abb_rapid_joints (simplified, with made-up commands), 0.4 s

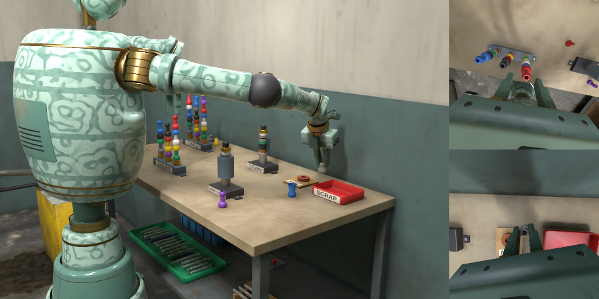R joints 78 62 -88 67 103 -65 23, 569 -504 928, 34 1 -94, 1 -100 0, 18. L joints 104 8 -90 107 133 -108 118, 351 -31 1081, 0 0 -100, -26 -97 0, 44. Torso joints 369. Base. Camera -742 -1181 1347, 74 62 -25, 64 -77 -1
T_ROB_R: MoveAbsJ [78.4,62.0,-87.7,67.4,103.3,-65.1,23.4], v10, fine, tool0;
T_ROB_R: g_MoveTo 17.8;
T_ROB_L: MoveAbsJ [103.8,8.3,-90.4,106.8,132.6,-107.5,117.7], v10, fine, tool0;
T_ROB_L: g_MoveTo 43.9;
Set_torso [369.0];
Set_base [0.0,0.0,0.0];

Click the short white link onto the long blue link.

T_ROB_R: MoveAbsJ [82.0,68.6,-88.5,93.4,96.7,-72.1,45.0], v300, fine, tool0;
T_ROB_R: g_MoveTo 0.2;
T_ROB_L: MoveAbsJ [110.0,16.6,-88.5,112.2,140.6,-109.9,116.3], v200, fine, tool0;
